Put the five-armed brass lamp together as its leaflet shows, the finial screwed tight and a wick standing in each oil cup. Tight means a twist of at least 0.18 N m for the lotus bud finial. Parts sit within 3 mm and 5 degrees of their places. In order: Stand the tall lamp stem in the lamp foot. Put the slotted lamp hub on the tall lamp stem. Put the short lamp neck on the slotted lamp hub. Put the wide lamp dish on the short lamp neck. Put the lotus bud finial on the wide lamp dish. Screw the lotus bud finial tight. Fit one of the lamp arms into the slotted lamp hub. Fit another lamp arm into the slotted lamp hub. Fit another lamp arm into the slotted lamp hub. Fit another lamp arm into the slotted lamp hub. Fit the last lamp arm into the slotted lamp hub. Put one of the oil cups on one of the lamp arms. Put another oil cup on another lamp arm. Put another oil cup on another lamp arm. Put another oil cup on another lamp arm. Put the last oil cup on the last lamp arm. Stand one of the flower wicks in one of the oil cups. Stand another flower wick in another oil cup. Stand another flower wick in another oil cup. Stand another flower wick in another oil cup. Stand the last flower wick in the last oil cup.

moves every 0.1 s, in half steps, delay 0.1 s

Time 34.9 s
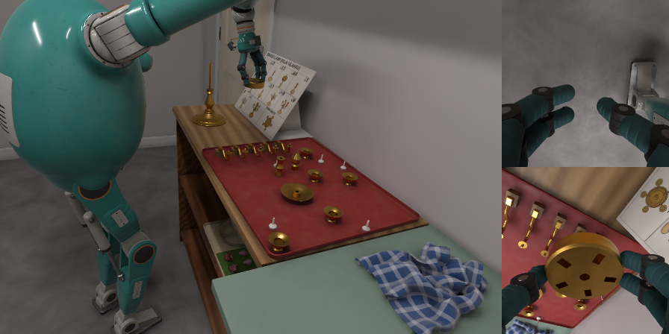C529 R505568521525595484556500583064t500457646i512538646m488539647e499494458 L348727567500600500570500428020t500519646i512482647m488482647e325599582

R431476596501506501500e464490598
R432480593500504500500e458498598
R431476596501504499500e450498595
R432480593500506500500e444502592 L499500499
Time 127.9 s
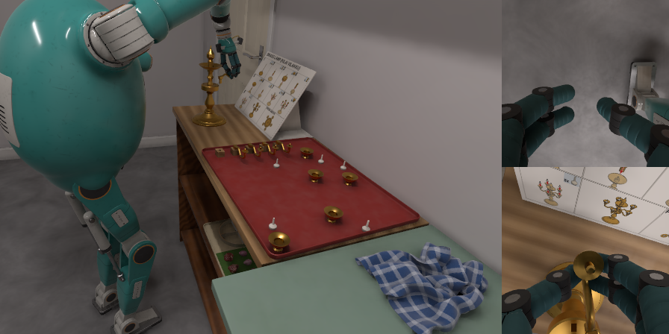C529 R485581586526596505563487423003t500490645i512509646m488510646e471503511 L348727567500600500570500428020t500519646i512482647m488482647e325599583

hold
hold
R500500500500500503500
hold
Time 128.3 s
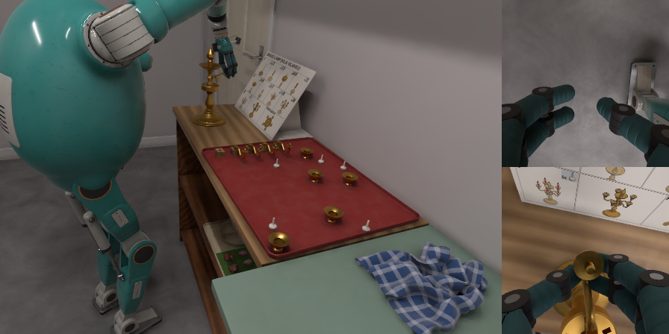C529 R483581587527596504558487420003t500490645i512509646m488510646e469504512 L348727567500600500570500428020t500519646i512482647m488482647e325599583

R500500500500500500500
hold
R499500499
R497504494499504501500
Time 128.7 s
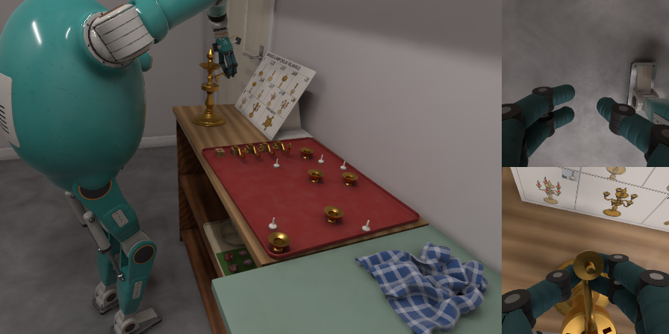C529 R483581587526597504558488419003t500490645i512509646m488510646e470504512 L348727567500600500570500428020t500519646i512482647m488482647e325599583

R495506491
R494508494
R499506499499502499500
R500506500
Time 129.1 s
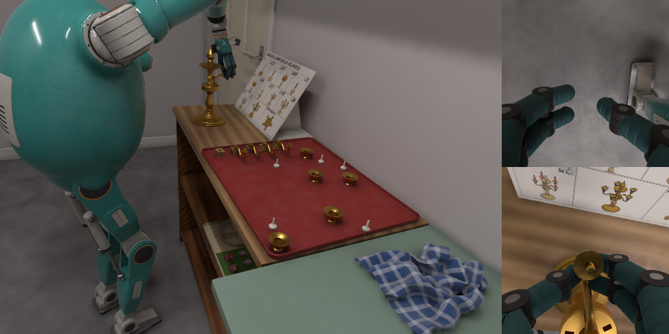C529 R482582585525597503557487419003t500490645i512509646m488510646e470504512 L348727567500600500570500428020t500519646i512482647m488482647e325599583

R499504501
R497502503
R497502503
R499504501500500503500
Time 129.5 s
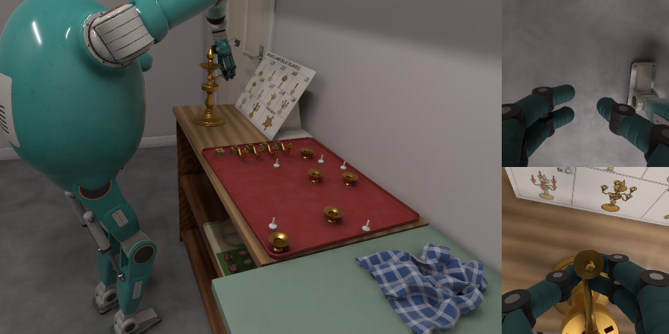C529 R482583586526597502556486418003t500490645i512509646m488510646e469504513 L348727567500600500570500428020t500519646i512482647m488482647e325599583

R501506499498500504500
R501508499
R501508499499500501500
hold
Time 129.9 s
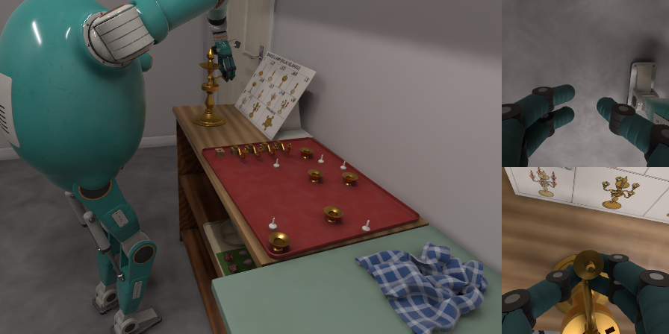C529 R482584586524597501556487418003t500490645i512509646m488510646e470506513 L348727567500600500570500428020t500519646i512482647m488482647e325599583

R500502500
hold
hold
R500504500501498499500
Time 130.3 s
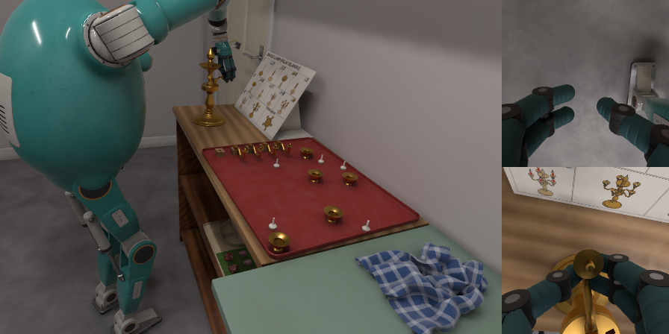C529 R482585585524597501556487418003t500490645i512509646m488510646e470506513 L348727567500600500570500428020t500519646i512482647m488482647e325599583

R500510500503498497500
R500510500
R500510500
R500510500
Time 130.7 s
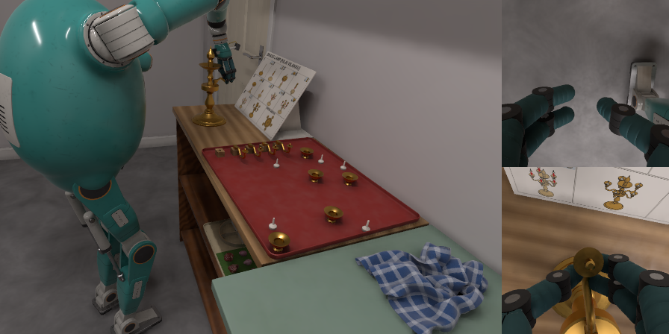C529 R482586586525597502557487419003t500490645i512510646m488510646e470507513 L348727567500600500570500428020t500519646i512482647m488482647e325599583

R500508500t500511495i500492496m500491496
R500504500t500504499i500497499m500497499
R500502500t500499500i500501500m500501500
Rt500498500i500502500m500502500
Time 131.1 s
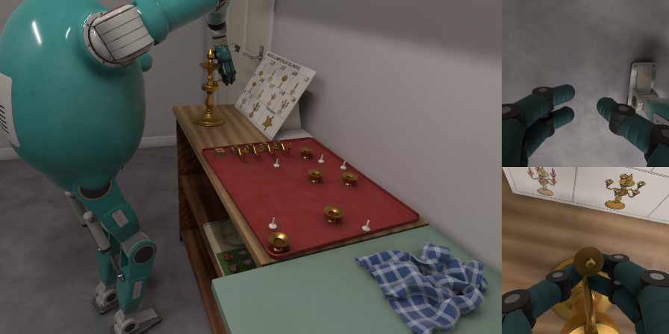C529 R482588586525597502557487419004t500490645i512510646m488510646e470507513 L348727567500600500570500428020t500519646i512482647m488482647e325599583

Rt500497500i500503500m500503500
Rt500496500i500504500m500504500
Rt500491500i500508500m500508500
Ri500507500
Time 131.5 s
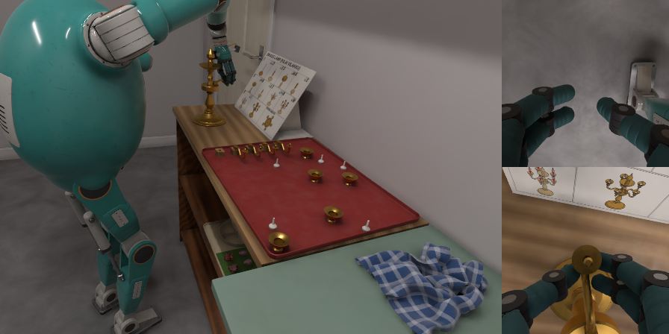C529 R482588586525597502557487419011t500486646i512513647m488513646e470508513 L348727567500600500570500428020t500519646i512482647m488482647e325599583

Rm500505500
Ri500503500m500503500
hold
hold
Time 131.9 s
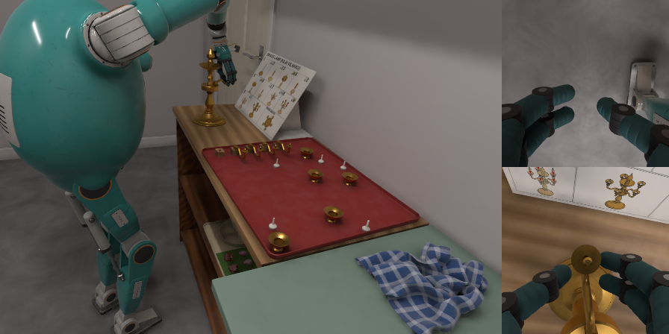C529 R482588586525597502557487419026t500478645i512521647m488521646e470507513 L348727567500600500570500428020t500519646i512482647m488482647e325599583

hold
R500478500t500499500
R500452500i500501500m500501500
R500424500500496500500t500499500e489460488
R501410499500492500500e489454486
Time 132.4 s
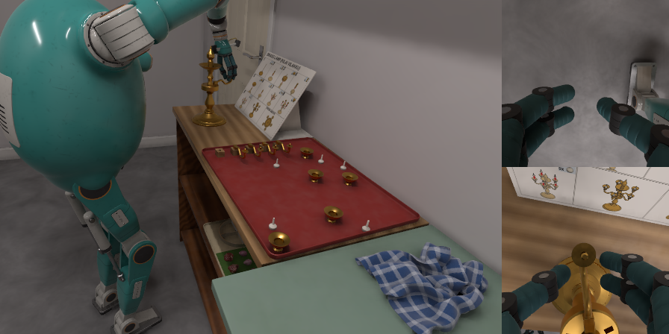C529 R482581586525597502557487419027t500478645i512521647m488521646e470505513 L348727567500600500570500428020t500519646i512482647m488482647e325599583

R509424495500482500500
R519458488499468499500
R536480477500450497500
R550492466501438499500
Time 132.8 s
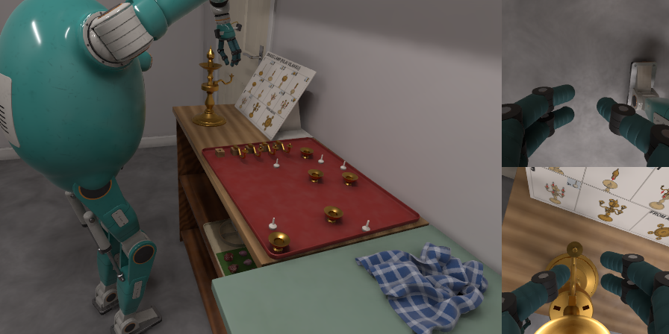C529 R485567584525597506571486431028t500477646i512522647m488522646e471497508 L348727567500600500570500428020t500519646i512482647m488482647e325599582

R552502456500430500500e565492432
R546506453499428499500e561496428
R535510450500426497500e560504423
R525516443501426499500e557510421
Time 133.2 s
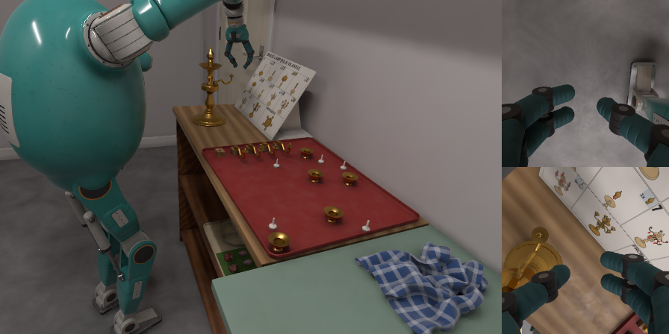C529 R496568574518597518596486477028t500477646i512522647m488522646e485494493 L348727567500600500570500428020t500519646i512482647m488482647e325599583

R515520438501426499500e551514420
R508526434499426499500e547522425
R506528434499426499500e541526427
R506524436500426497500t500501500e534526429
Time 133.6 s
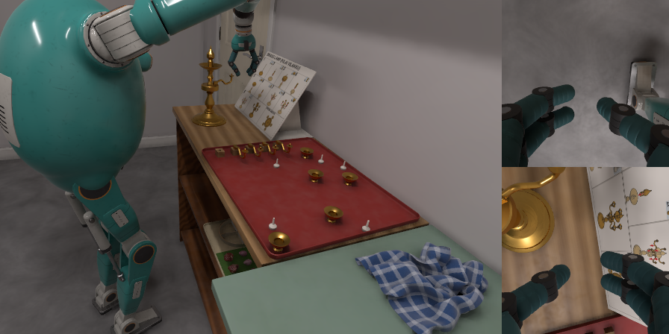C529 R498573561506597524593486533028t500477646i512522647m488522646e496498476 L348727567500600500570500428020t500519646i512482647m488482647e325599583

R506528434500426497500i500499500m500499500e528530434
R506530434499426499500e524532438
R506526436500426500500e520530445
R504530435500424500500
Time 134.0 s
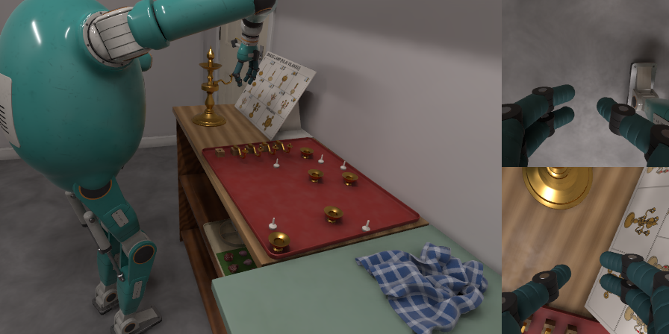C529 R499579546493597524561485578026t500478645i512521647m488521646e503504460 L348727567500600500570500428020t500519646i512482647m488482647e325598583

R504528435500424497500
R506526436500426497500
R504526438501426499500
R503528436501426499500e503516469
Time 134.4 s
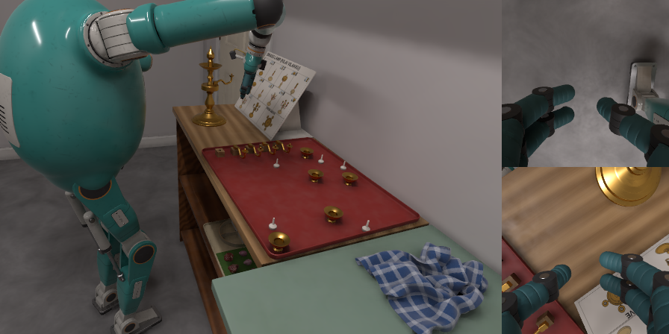C529 R500585532481597517508485598026t500478645i512521647m488521646e506511450 L348727567500600500570500428020t500519646i512482647m488482647e325599583

R503528436500424497500
R504526438500424497500
R504528438500426500500
R503528436500426500500t500501500
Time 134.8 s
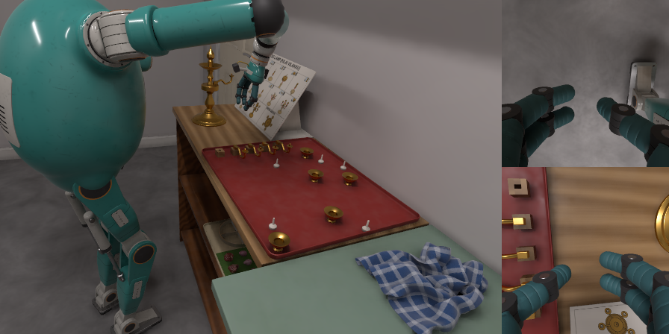C529 R500591517475597505453484587026t500478645i512521647m488521646e507515443 L348727567500600500570500428020t500519646i512482647m488482647e325599582

R503528436501426499500e499506479
R501528438501426499500
R501526438499426499500
R503528436499426499500t500499500
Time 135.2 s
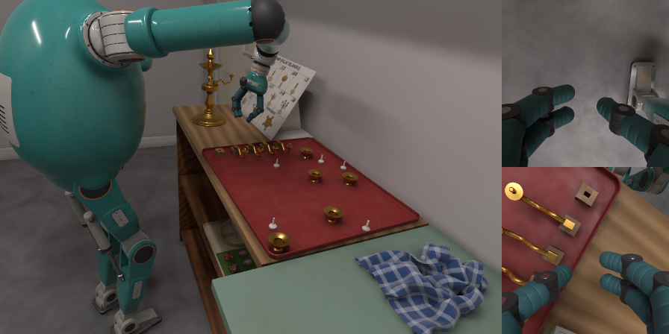C529 R501597503476597491414483548025t500479645i512521647m488521646e507517437 L348727567500600500570500428020t500519646i512482647m488482647e325599582

R503528436500424500500
R500526436500426500500t500501500e495500472
R500524439500430500500t500501500i500499500m500499500e494498473
R500522448500438500500e494502473
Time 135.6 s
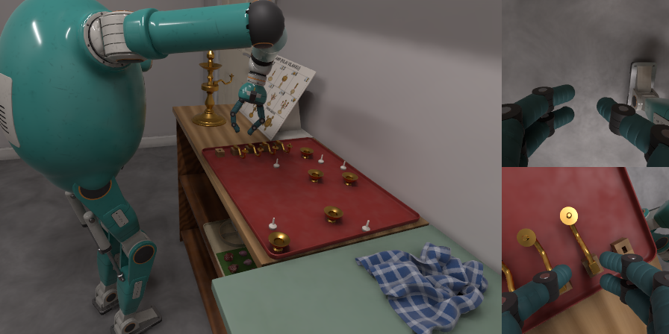C529 R501603488484597480402483494025t500479645i512521647m488521646e506519431 L348727567500600500570500428020t500519646i512482647m488482647e325599583

R501518460500454500500e493498476
R501512475500470500500e496500487
R500504489499484499500
hold
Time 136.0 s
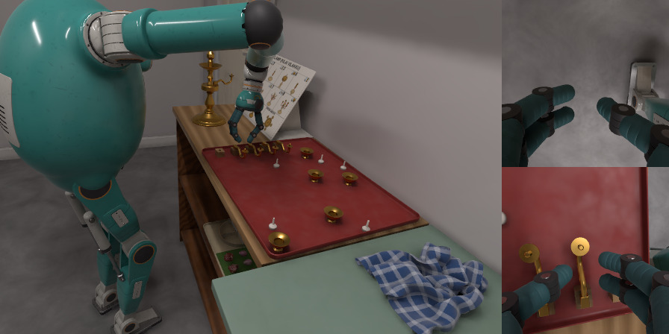C529 R502606480491597476408482464024t500479645i512520646m488520646e505519426 L348727567500600500570500428020t500519646i512482647m488482647e325599583

hold
R500516500501502499500
R501536499
R500546500
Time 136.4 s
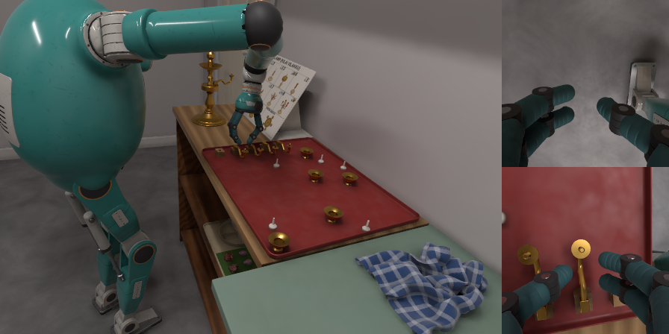C529 R502609480492597476408483464024t500479645i512520646m488520646e505519426 L348727567500600500570500428020t500519646i512482647m488482647e325599583

R500548500
R500546500
R500538500
R500522500
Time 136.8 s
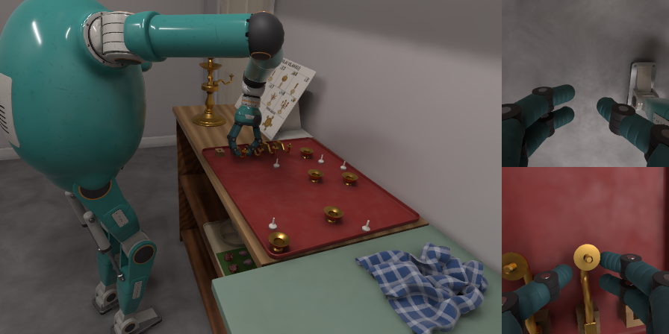C529 R502619480492597476408483464024t500479645i512520646m488520646e506524429 L348727567500600500570500428020t500519646i512482647m488482647e325599583

hold
hold
hold
R500498500501500501500
hold
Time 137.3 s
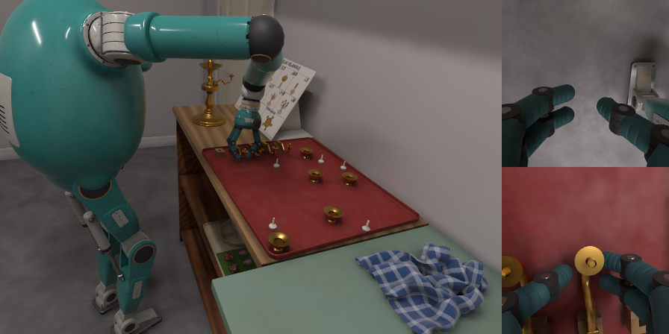C529 R502621480492597476408483464024t500479645i512520646m488520646e507526430 L348727567500600500570500428020t500519646i512482647m488482647e325599583

R499500501t500505500i500495500m500496500
hold
Rt500505500i500495500m500496500
Rt500505500i500495500m500496500
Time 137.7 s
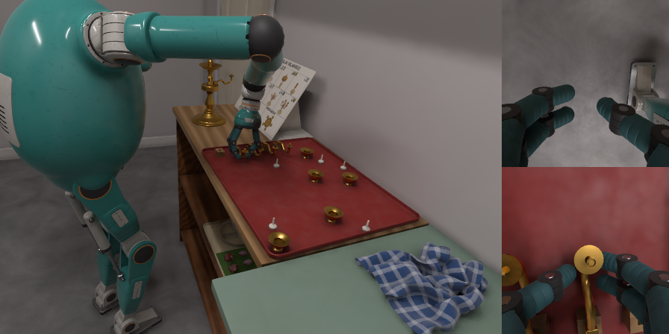C529 R501621480491597476408483464016t500483645i512516647m488517646e507526430 L348727567500600500570500428020t500519646i512482647m488482647e325599583

Rt500505500i500495500m500496500
Rt500505500i500495500m500496500
Rt500505500i500495500m500496500
Rt500499500i500499500m500496500
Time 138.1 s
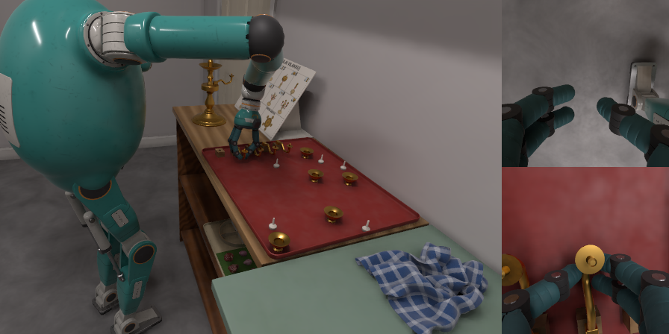C529 R501621480491597476408483464007t500489646i512511647m488513646e507526430 L348727567500600500570500428020t500519646i512482647m488482647e325599583

Rt500499499m500496500
R500502500504500499500t500505498i500496498m500499499
R501502499508500500500t500512496i500492497m500495498
R501500499510500502500t500517493i500488495m500491496
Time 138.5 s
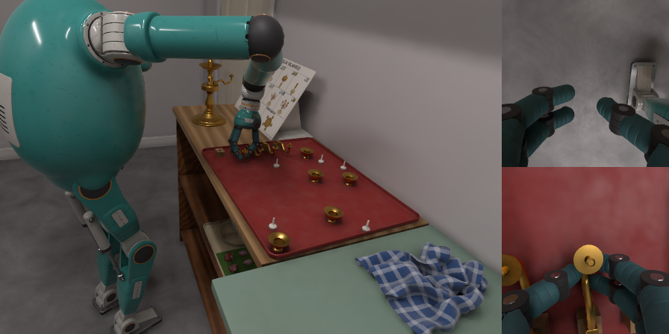C529 R501621480492597479408484463005t500489645i512510647m488511646e507525429 L348727567500600500570500428020t500519646i512482647m488482647e325599583

R501498499507500502500t500517492i500486494m500489495
Rt500515493m500488495
R499494499
R499490499
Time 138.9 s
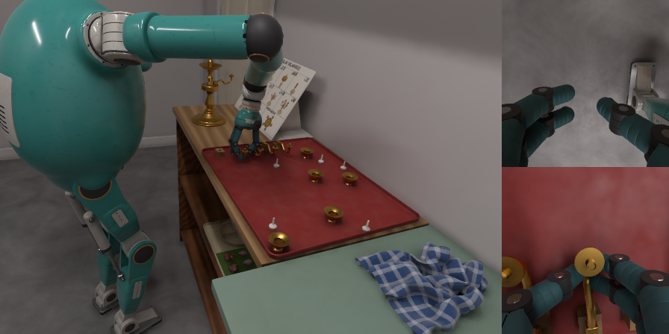C529 R501621480491598483409485462003t500491645i512510647m488511646e506525426 L348727567500600500570500428020t500519646i512482647m488482647e325599583

R500490500
R500490500
R500488500
R500486500
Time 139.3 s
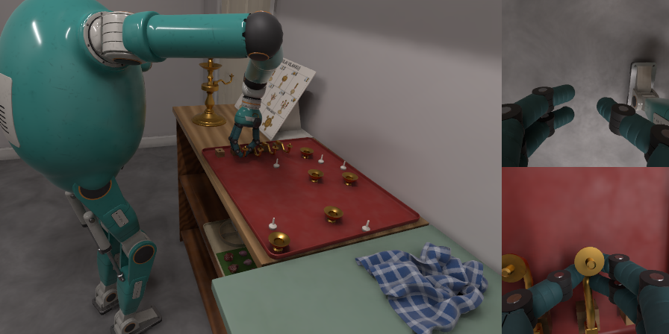C529 R501618480491598482409485463003t500491645i512510647m488510646e505524425 L348727567500600500570500428020t500519646i512482647m488482647e325599583

R500488500497500500500
R500488500
R500490500500500500500
R500490500
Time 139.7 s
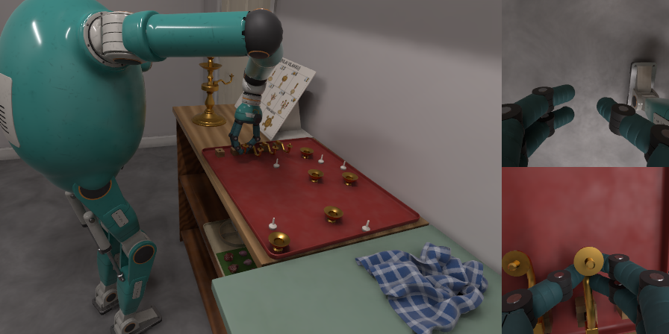C529 R501615480491598481408484463003t500491645i512510647m488510646e505523425 L348727567500600500570500428020t500519646i512482647m488482647e325599583

R500492500
hold
hold
hold
R497482503500504500500
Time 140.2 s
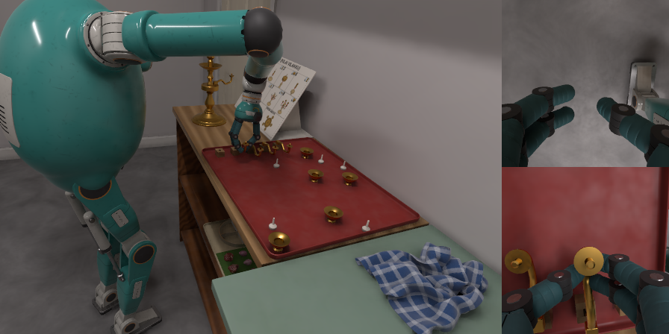C529 R501614480491598482409485463003t500491645i512510647m488510646e505522424 L348727567500600500570500428020t500519646i512482647m488482647e325599583

R493462510500512500500
R478456526500526500500e500480511
R461462546499540501500
R446462565499552501500
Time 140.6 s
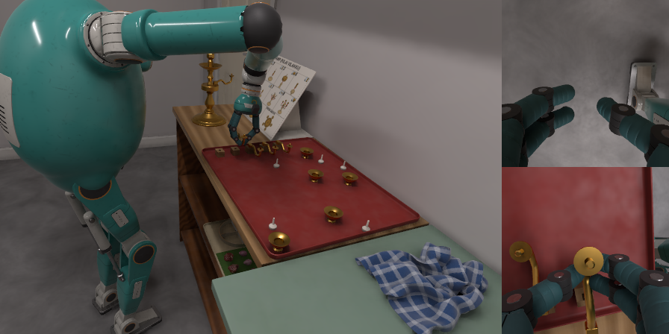C529 R499608483489598483405485473003t500491645i512510647m488510646e504519425 L348727567500600500570500428020t500519646i512482647m488482647e325599583

R436460578497562500500
R429460585497568500500
R426462585497570503500e507484568
R427460583497570503500
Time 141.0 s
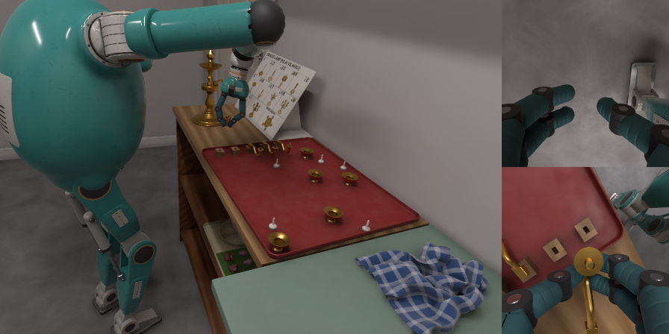C529 R485599499484598487402486517003t500491645i512510647m488510646e507518437 L348727567500600500570500428020t500519646i512482647m488482647e325599583

R429460585499570501500
R427460586500568503500
R427460586498568504500e490476573
R429460585497570503500e483468577
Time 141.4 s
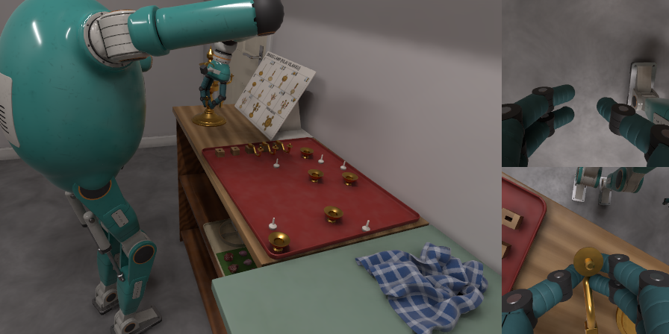C529 R469591518479598496424486564003t500491645i512510647m488510646e507514452 L348727567500600500570500428020t500519646i512482647m488482647e325599583

R427460583497570503500e477468577
R429462585498570504500e471468577
R432464588500570503500e464466578
R437472593498570504500e457468583
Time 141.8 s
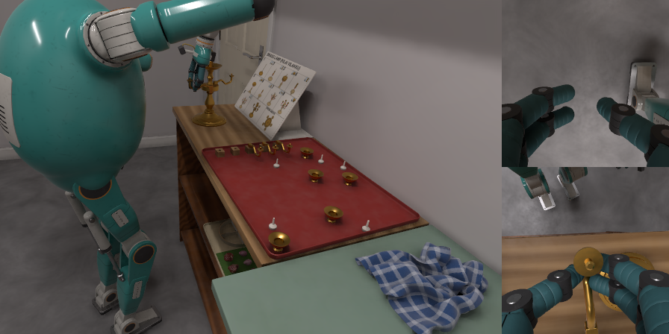C529 R453582538479597506468487594003t500491645i512510647m488510646e502507470 L348727567500600500570500428020t500519646i512482647m488482647e325599582

R444478601498570504500e449470585
R452486606500570503500
R461492609500570503500
R476498608501572504500
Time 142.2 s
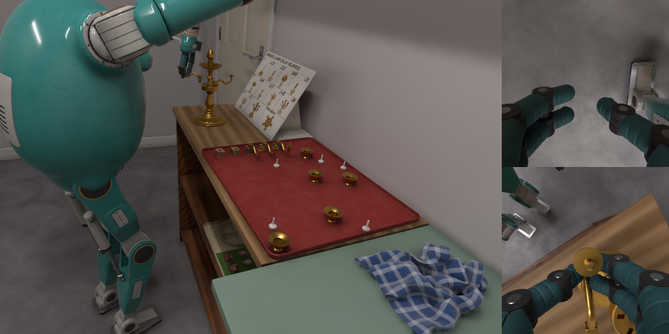C529 R441577560483597516520488597003t500491645i512510647m488510646e490500490 L348727567500600500570500428020t500519646i512482647m488482647e325599582

R495498610501572504500e435496568
R522498607501572501500e439502561
R543500600501572501500e448512553
R558502586501566501500e458522543
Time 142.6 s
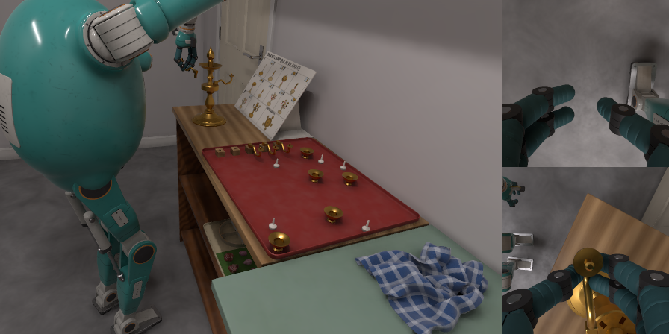C529 R439577584493597523568488572003t500491645i512510647m488510646e476500506 L348727567500600500570500428020t500519646i512482647m488482647e325598582

R565500568501558501500e467522532
R560508534501544501500
R552516500503530500500
R537514475503516500500
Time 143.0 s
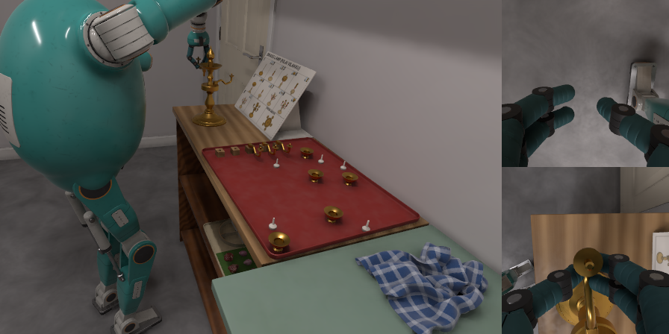C529 R452578599502597524592489537003t500491645i512510647m488510646e469505513 L348727567500600500570500428020t500519646i512482647m488482647e325599583

R523514467501506499500
R510508476
hold
R500500500
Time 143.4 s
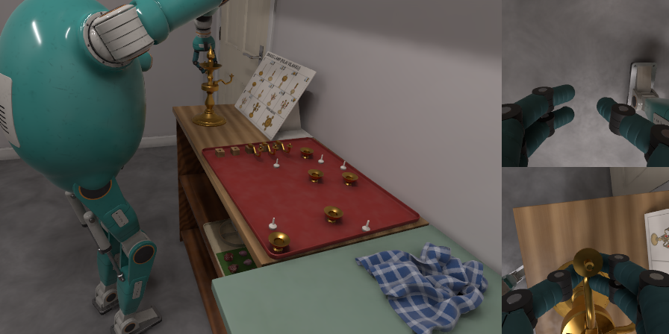C529 R458580594504596526595488529003t500491645i512510647m488510646e474503509 L348727567500600500570500428020t500519646i512482647m488482647e325599582

hold
hold
hold
R503502494497500503500t500514493m500488494
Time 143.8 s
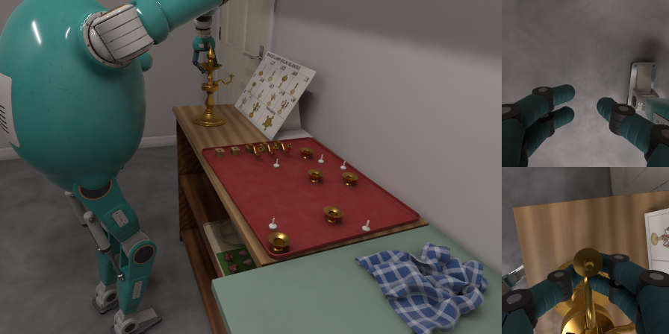C529 R458580594504596526595488530003t500491645i512510647m488510646e474503509 L348727567500600500570500428020t500519646i512482647m488482647e325599583

R506504492496502507500
R506506494
R503506497
R499506499
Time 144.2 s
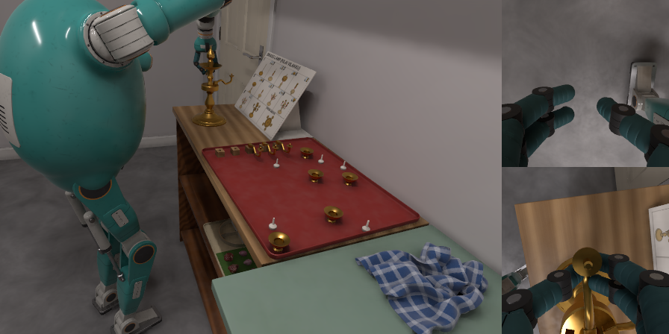C529 R458582592501597524595491529002t500491645i512510646m488510646e476505508 L348727567500600500570500428020t500519646i512482647m488482647e325599583

R497504500
R496502498
R496502498
R500504500499500499500
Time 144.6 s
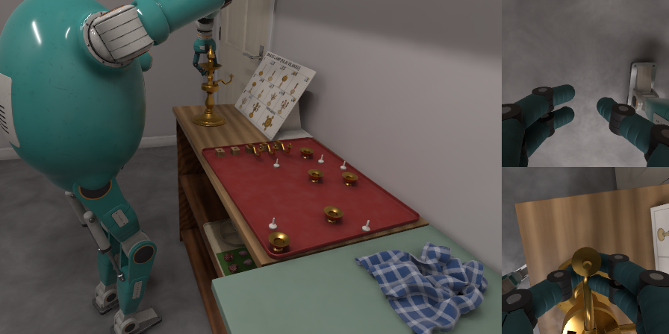C529 R458582592502597524595491529002t500491645i512510646m488510646e476505508 L348727567500600500570500428020t500519646i512482647m488482647e325599583

R500506500496500498500
R501508501
R501508501497500500500
R501506501
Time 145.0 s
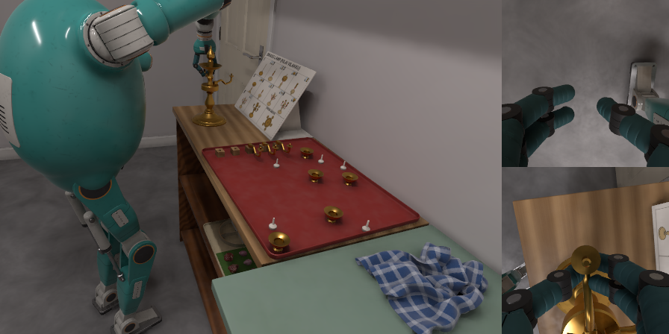C529 R458584592502597522595491529002t500491645i512510646m488510645e475506509 L348727567500600500570500428020t500519646i512482647m488482647e325599583

hold
hold
hold
R499496499499500499500
R497494497497498497500
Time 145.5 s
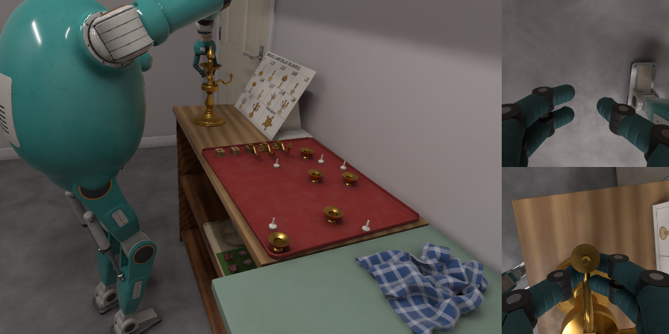C529 R458584593502598521595491529002t500490645i512510646m488510645e474507510 L348727567500600500570500428020t500519646i512482647m488482647e325599582

hold
R499502501503500500500
R500504500
R503502500503500500500
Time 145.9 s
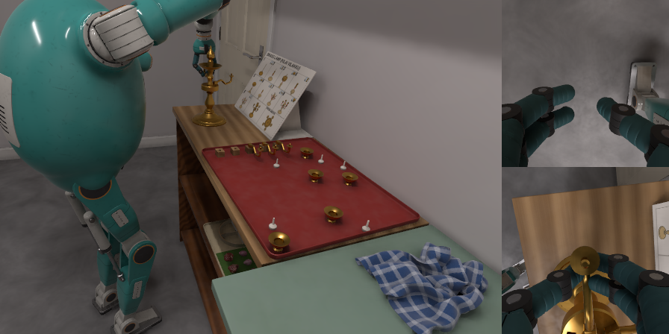C529 R458584592503598521595490530002t500491645i512510646m488510645e474506510 L348727567500600500570500428020t500519646i512482647m488482647e325599582

R501502499501500501500
hold
hold
hold
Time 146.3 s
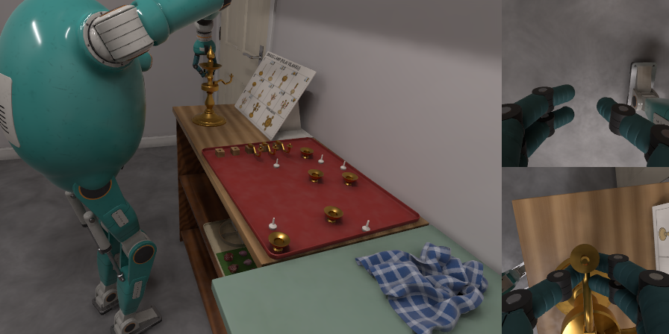C529 R458584592503597522595491530002t500490645i512510646m488510645e475506510 L348727567500600500570500428020t500519646i512482647m488482647e325599583

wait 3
R500502500496500498500
R500502500492502497500i500486494m500489496
R499500501492502497500
R500496500
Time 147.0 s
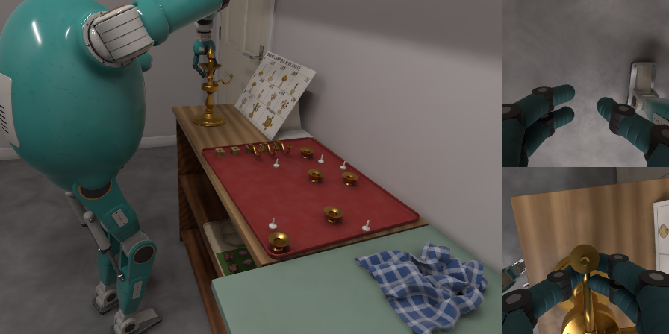C529 R458584593504598518595491530002t500490645i512510646m488510646e473507511 L348727567500600500570500428020t500519646i512482647m488482647e325599582

R500492500e493492501
R500490500e494490500
R499488501503500500500e502490496
R500488503507500502500e510490490
